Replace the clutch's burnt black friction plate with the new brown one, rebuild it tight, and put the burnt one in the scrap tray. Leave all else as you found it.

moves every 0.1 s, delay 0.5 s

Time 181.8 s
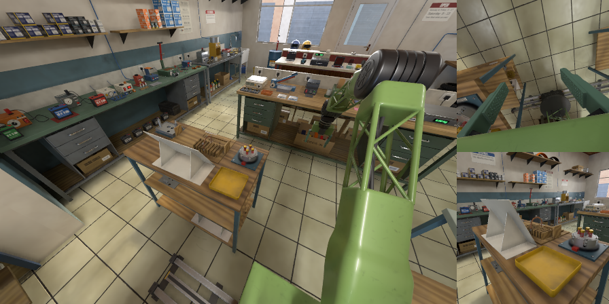C541 R645657449500600500587500452104e610528360 E529542

hold
B500502501
B500507502
B500515504
B499523506
B499530508
B500537509
B500543511
B500549513
B501554514
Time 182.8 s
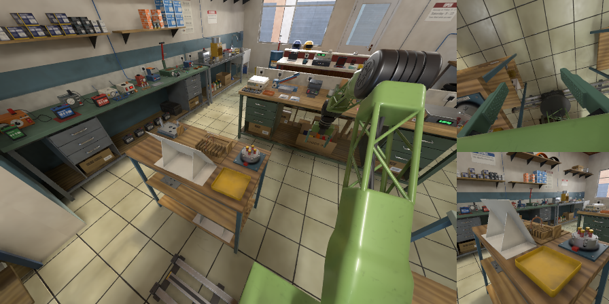C541 R645657449500600500587500452104e610528360 E529542

B502558515
B502561516
B502564517
B504566518
B505568518
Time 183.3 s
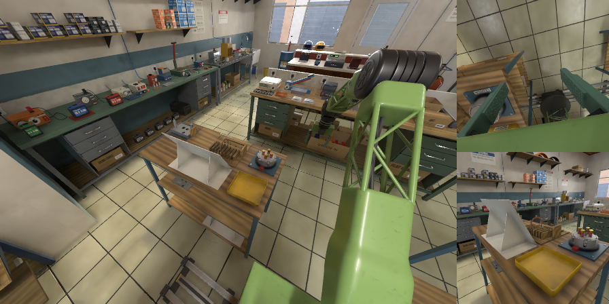C541 R645656449500600500587500452104e610528360 E529542

B506568518
B507567518
B507565517
B508563517
B509560516
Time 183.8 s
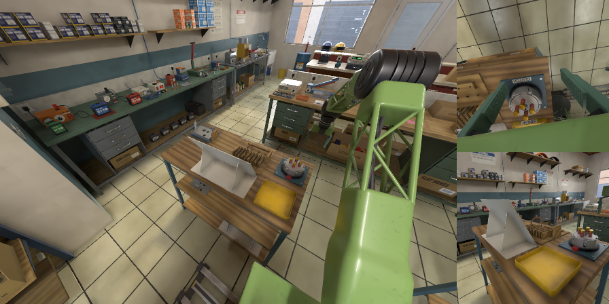C541 R645657448500600500587500452104e610528360 E529542

B509556515
B508552514
B508546512
B508540511
B506534509
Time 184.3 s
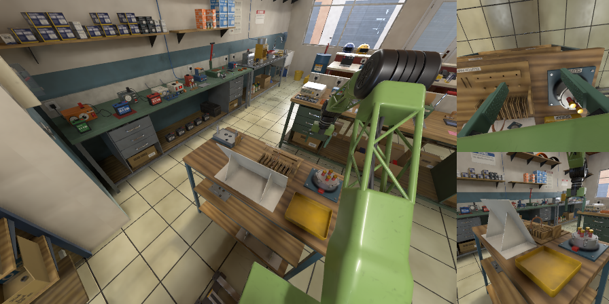C541 R645656449500600500587500452104e610528360 E529542

B505527507
B505520505
B503512504
B501505502
hold
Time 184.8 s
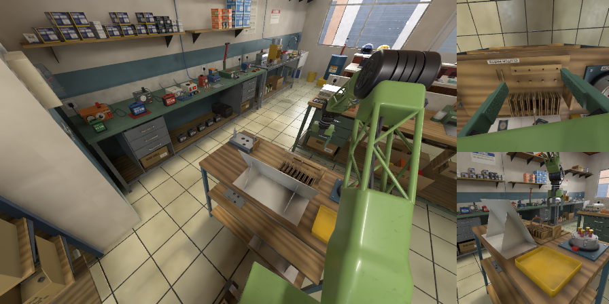C541 R645657449500600500587500452104e610528360 E529542

hold
hold
hold
hold
E499500
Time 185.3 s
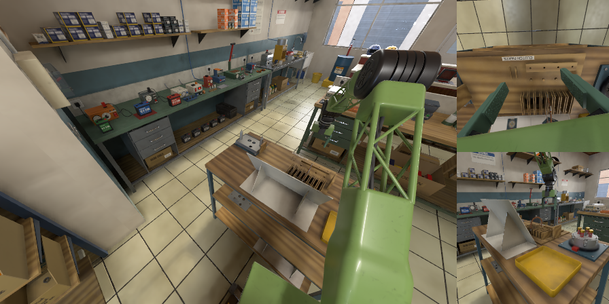C541 R645656449500600500587500452104e610528360 E529542

E485497
E457492
E422485
E391479
E372476
E368475
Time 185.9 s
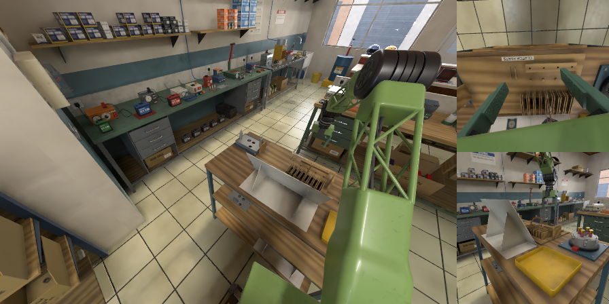C541 R642657450500600500588500453104e608528361 E529542

E380477
E407482
E443489
hold
hold
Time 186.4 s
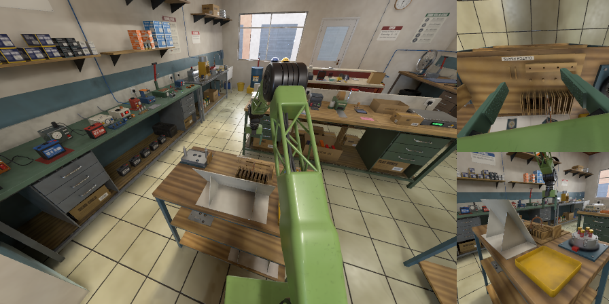C535 R507659490500600500600500505104e524530396 E497536

hold
hold
hold
hold
hold
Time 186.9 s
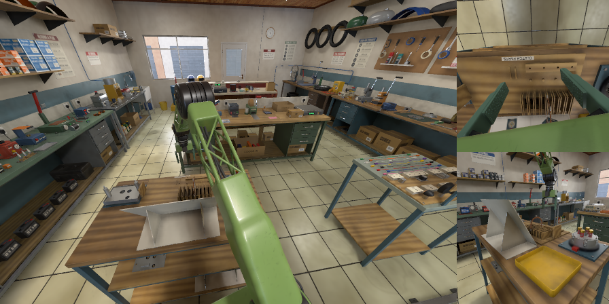C532 R423660476500600500593500537104e469531393 E478532

hold
R500499500e501501499
Re501503498
Re502504497
Re502505497
Re502506496
Re502508496
Re503509495
Re503509495
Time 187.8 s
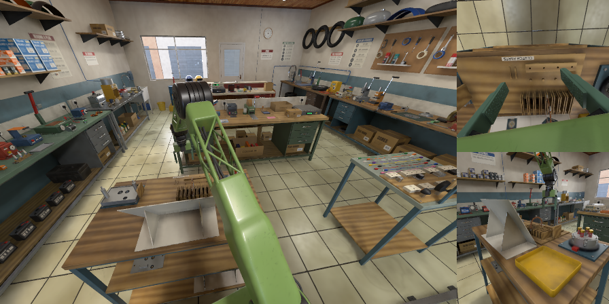C532 R422658476500600500593500538104e469530392 E478532

R500499500e503510494
Re503511494
Re503512494
Re503512494
Re503513494
